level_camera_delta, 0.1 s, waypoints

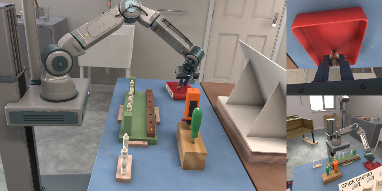R 232 491 1288, -8 82 57, -99 0 -14, 18. Base. Camera 563, 2 41 91, 100 -5 0

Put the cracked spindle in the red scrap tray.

R503537481499500500497 B500500500
